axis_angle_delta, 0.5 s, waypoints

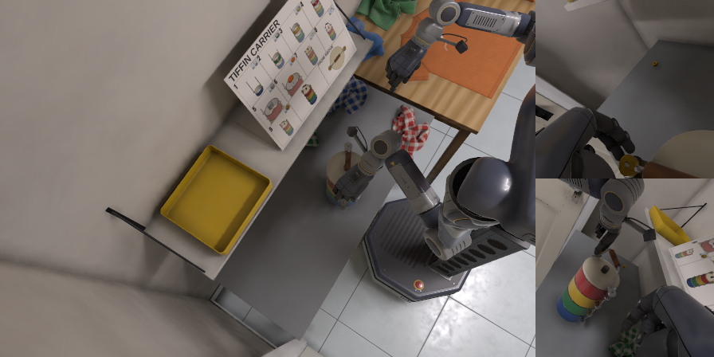R 375 -146 372, 3 13 -99, 25 96 14, 24, tips 15 20 124, 15 74 125, 6 44 74, -10 40 66, -22 39 60. L 355 198 257, 1 0 -100, -30 -95 0, 26, tips 15 -26 124, 24 -68 125, 6 -68 125, -10 -40 66, -22 -39 59. Base. Camera 207 579 1484, 29 -21 -93, -82 -55 -13

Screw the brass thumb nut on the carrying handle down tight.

right position: 0.0 0.0 0.0; gripper: 2.5; thumb: 0.0 0.1 0.0; index: 0.0 -0.1 0.0; middle: 0.0 0.0 0.0; ring: 0.0 0.0 0.0; little: 0.0 0.0 0.0
left position: 0.0 0.0 0.1; rotation: -0.01 0.10 1.00 1.5; gripper: 1.5; thumb: 0.0 -0.9 0.0; index: 0.0 1.0 0.0; middle: 0.0 0.4 0.0; ring: 0.0 0.0 0.0; little: 0.0 0.0 0.0
